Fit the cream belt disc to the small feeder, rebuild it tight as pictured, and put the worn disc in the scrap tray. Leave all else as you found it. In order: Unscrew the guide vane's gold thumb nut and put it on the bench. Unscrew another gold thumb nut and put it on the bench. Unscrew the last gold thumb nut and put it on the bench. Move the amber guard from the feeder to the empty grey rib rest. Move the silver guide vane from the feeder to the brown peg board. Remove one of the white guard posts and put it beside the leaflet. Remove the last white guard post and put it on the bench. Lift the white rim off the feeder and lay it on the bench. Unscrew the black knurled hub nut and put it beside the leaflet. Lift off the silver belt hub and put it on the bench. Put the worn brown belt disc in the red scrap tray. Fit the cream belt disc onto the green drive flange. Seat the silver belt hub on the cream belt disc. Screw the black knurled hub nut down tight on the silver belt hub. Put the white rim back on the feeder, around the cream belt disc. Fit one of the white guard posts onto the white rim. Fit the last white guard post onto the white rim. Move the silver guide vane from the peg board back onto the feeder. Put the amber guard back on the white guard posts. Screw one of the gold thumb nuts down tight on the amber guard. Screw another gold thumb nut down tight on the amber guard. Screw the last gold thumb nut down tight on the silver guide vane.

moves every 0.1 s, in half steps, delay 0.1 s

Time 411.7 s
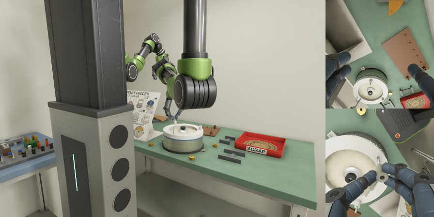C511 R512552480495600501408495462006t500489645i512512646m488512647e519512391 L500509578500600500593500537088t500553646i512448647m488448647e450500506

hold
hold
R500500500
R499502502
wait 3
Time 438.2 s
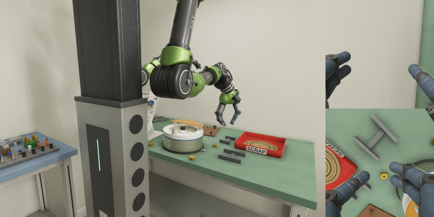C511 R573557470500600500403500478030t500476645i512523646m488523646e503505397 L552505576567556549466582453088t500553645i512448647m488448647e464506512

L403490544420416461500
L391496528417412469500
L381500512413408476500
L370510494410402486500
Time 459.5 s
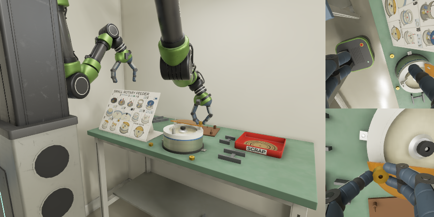C511 R547563496495600503413494549014t500483644i512514646m488515646e509493419 L449509512500600500585500552088t500553645i512448647m488448647e409511443

R497496495498644499500
R497496497498642501500
R497496497499642502500
R497496495499644502500
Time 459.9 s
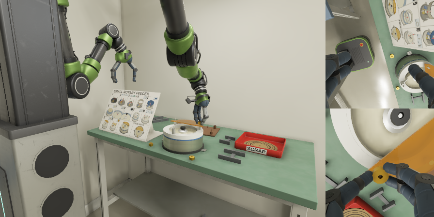C511 R547563496500600506478494597014t500483644i512513646m488515646e515481431 L449509512500600500585500552088t500553645i512448647m488448647e409511443

R497496497499644502500
R497496497499644504500
R497496497501644504500
R497496497501644502500
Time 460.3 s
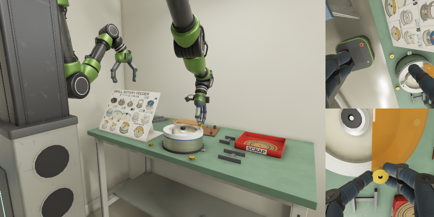C511 R547563496504600504556494582014t500483644i512513646m488515646e522473435 L449509512500600500585500552088t500553645i512448647m488448647e409511443

R496496499501644502500
R496498499501644502500
R498498499503644503500
R498498499504644501500
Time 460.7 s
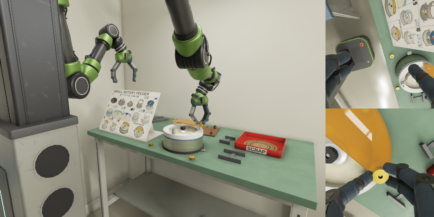C511 R547563496506600500599494514014t500483644i512514646m488515646e523483425 L449509512500600500585500552088t500553645i512448647m488448647e409511443

R498498499504644501500
R500498500504644501500
R500498500504644501500
R500498500504642501500
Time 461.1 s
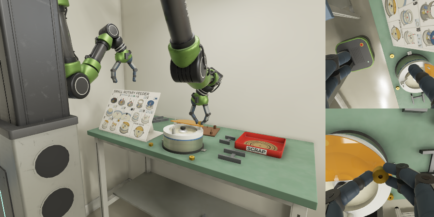C511 R547563496505600495577493437014t500483644i512513646m488515646e518494413 L449509512500600500585500552088t500553645i512448647m488448647e409511443

R500498500502642499500
R500498500502636499500
R500496500504598499500
hold
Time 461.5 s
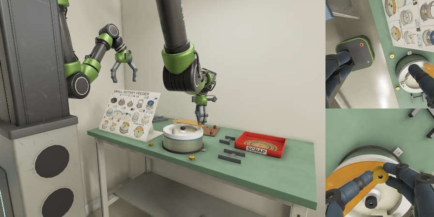C511 R547564496500600493508493401014t500483644i512514646m488515646e512501405 L449509512500600500585500552088t500553645i512448647m488448647e409511443

hold
hold
hold
R498498499501500498500
hold
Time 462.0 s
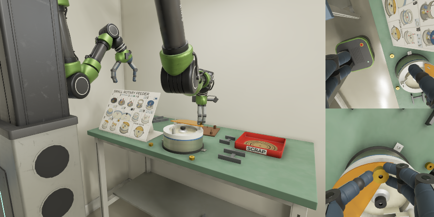C511 R547563496499600495494495400014t500483644i512514646m488515646e510502403 L449509512500600500585500552088t500553645i512448647m488448647e409511443

hold
hold
Rt500504499i500497499m500497499
R498498499500494500500t500499500i500499500m500499500
R498498499500474500500t500498500i500501500m500501500
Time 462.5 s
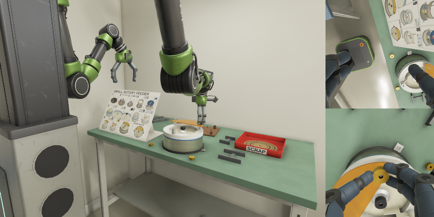C511 R547563496500600495494495400015t500483644i512514646m488515646e510502403 L449509512500600500585500552088t500553645i512448647m488448647e409511443

R497498497500450500500t500497500i500502500m500503500
R497498497500414500500t500496500i500504500m500504500
R497498495500386500500t500497500m500504500
R499498498500366500500t500499500i500503500
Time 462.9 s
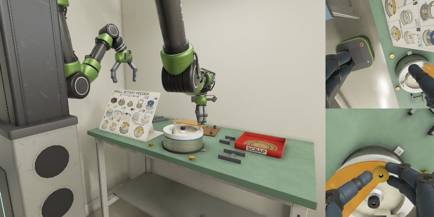C511 R547563496502600494518494402021t500480644i512517647m488518646e512501404 L449509512500600500585500552088t500553645i512448647m488448647e409511443

R499498498501360502500t500499500i500504500m500503500
R499498498501356502500t500498501i500504500
R497496495501356502500
R497496495499356502500t500498501
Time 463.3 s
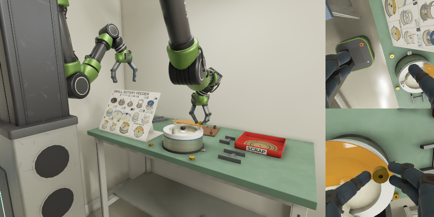C511 R547564496506600497582494444027t500478645i512522647m488522646e518495412 L449509512500600500585500552088t500553645i512448647m488448647e409511443

R497496495499358502500m500501500
R497496495498358501500
R497496495498358501500
R498496493498356501500
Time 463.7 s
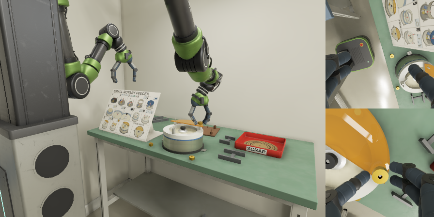C511 R547564496506600502597494523030t500476646i512523647m488523646e523484424 L449509512500600500585500552088t500553645i512448647m488448647e409511443

R498496493498356499500
R500496492498356499500
R500496494498356499500
R502496494498356499500
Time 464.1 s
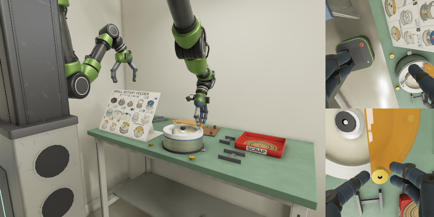C511 R547564496502600505548494587030t500476646i512523647m488523646e522474434 L449509512500600500585500552088t500553645i512448647m488448647e409511443

R501496496500356500500
R501498496501356498500
R501498496501356498500
R503498497501356496500
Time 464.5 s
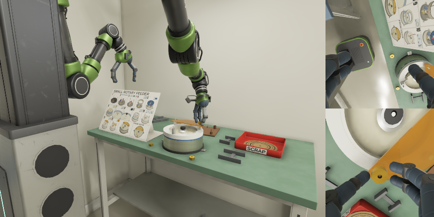C511 R547563496497600505468494595030t500476646i512523647m488523646e516480431 L449509512500600500585500552088t500553645i512448647m488448647e409511443

R503498497501356496500
R502498499501356496500
R501498498501356498500
R500498500502358499500
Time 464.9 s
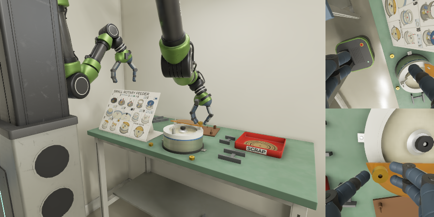C511 R547563496494600502409494540030t500476646i512523647m488523646e510492420 L449509512500600500585500552088t500553645i512448647m488448647e409511443

R500500500502358499500
R500500500502356499500
R500498500502364499500
R502496501504404499500
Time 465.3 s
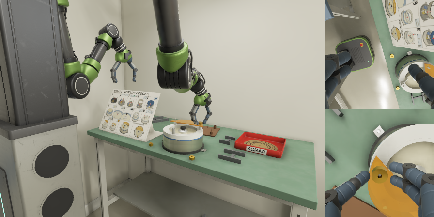C511 R547564496494600496409493460030t500476646i512523647m488523646e507500409 L449509512500600500585500552088t500553645i512448647m488448647e409511443

R502498501504448499500
hold
hold
hold
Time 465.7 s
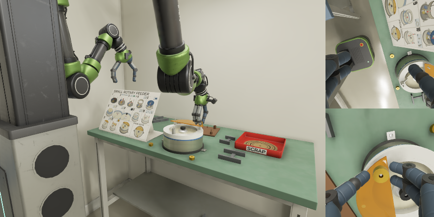C511 R548563496497600496434495425030t500476646i512523647m488523646e507502405 L449509512500600500585500552088t500553645i512448647m488448647e409511443

hold
R499498496500502500500t500505500i500495500m500496500
R499496496500504500500
Rt500505500i500495500m500496500
R499498498500504500500t500505500i500495500m500496500
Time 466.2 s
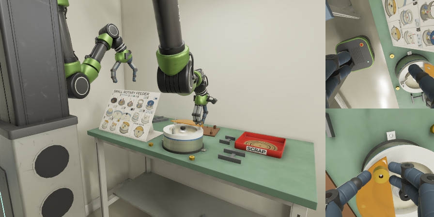C511 R548563496497600496433495426024t500480646i512520647m488521646e507502404 L449509512500600500585500552088t500553645i512448647m488448647e409511443

R501498498500504500500t500505500i500495500m500496500
R501498498500508500500t500500499i500495500m500496501
R499498498500526500500t500499500i500499500m500496501
R499500496500552500500t500505498i500497498m500498499
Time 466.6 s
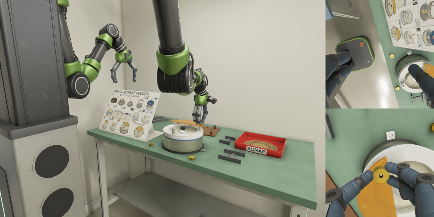C511 R548563496497600496431495428017t500482646i512516647m488517647e507502405 L449509512500600500585500552088t500553645i512448647m488448647e409511443

R499500496500586500500t500510497i500494498m500496498
R501500496500614500500t500514495i500492497m500494497
R499498496500632500500m500494497
R500498494501640498500t500512496
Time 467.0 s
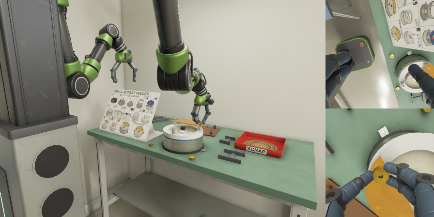C511 R548563496494600498408494461015t500483645i512514646m488516646e507500408 L449509512500600500585500552088t500553645i512448647m488448647e409511443

R497498495499644498500t500511496
R497498495498644499500
R497498495498644499500
R497498495498642499500
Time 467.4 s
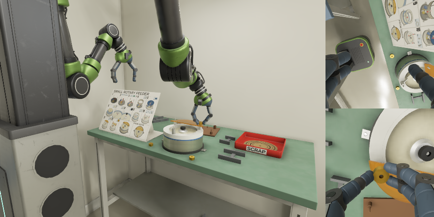C511 R548563496495600503409494540014t500484645i512515646m488516646e509493419 L449509512500600500585500552088t500553645i512448647m488448647e409511443

R497496497498642501500
R495496496498644501500
R497496497499644502500
R497496497499644502500
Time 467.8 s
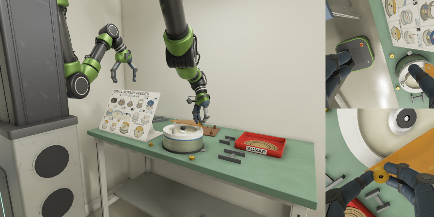C511 R547564495499600506468494594014t500484645i512515646m488516646e515481431 L449509512500600500585500552088t500553645i512448647m488448647e409511443

R497496497499644502500
R496496499499644502500
R496496499499644502500
R498498499501644502500
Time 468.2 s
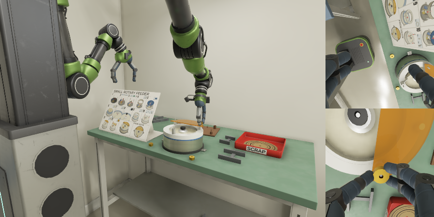C511 R547564495504600505548494588014t500484645i512515646m488516646e522474434 L449509512500600500585500552088t500553645i512448647m488448647e409511443

R498498499503644503500
R498498499503644503500
R500498500503644503500
R500498500501644502500
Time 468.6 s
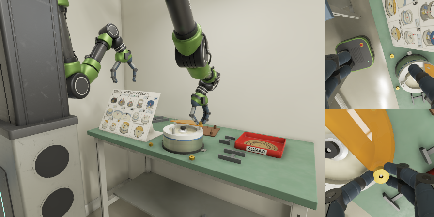C511 R547564496506600501597494524014t500484645i512515646m488516646e523484425 L449509512500600500585500552088t500553645i512448647m488448647e409511443

R500498500502644501500
R500498500502644501500
R501498498504644499500
R502498499504644499500
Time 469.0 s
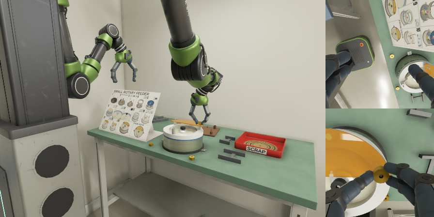C511 R547564496505600495583493445014t500484645i512515646m488516646e518494413 L449509512500600500585500552088t500553645i512448647m488448647e409511443

R503498497504644499500
R503498497504636499500
R501498498504596499500
R499498498504552499500
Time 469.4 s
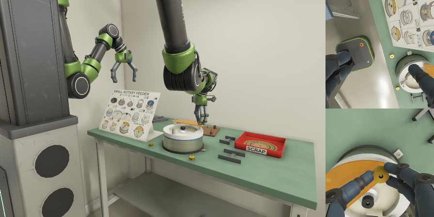C511 R547564496501600493517493402014t500484645i512514646m488515646e512501405 L449509512500600500585500552088t500553645i512448647m488448647e409511443

R499498498
hold
hold
hold
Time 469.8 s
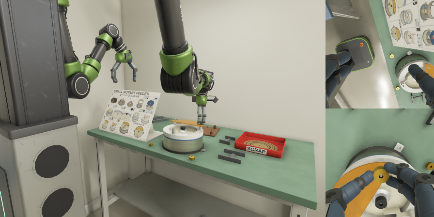C511 R547564496499600495494495400014t500484645i512515646m488515646e510502403 L449509512500600500585500552088t500553645i512448647m488448647e409511443

R499498498500498500500t500505498i500496499m500497499
R499498498500494500500t500499500i500499500m500499500
R499498498500474500500t500498500i500501500m500502500
R497498497500450500500t500498500i500503500m500503500
R497498497500414500500t500497500i500504500m500504500
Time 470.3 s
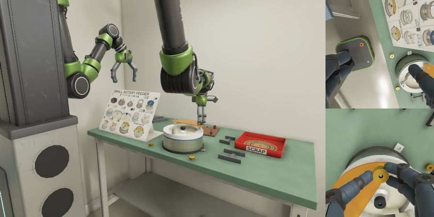C511 R547564496500600495498495400017t500482645i512515647m488516646e511502403 L449509512500600500585500552088t500553645i512448647m488448647e409511443

R497500497500386500500t500495500i500507500m500506500
R499498498500366500500t500494500
R499498498502358501500t500496500
R499496498501356502500t500498500m500501501
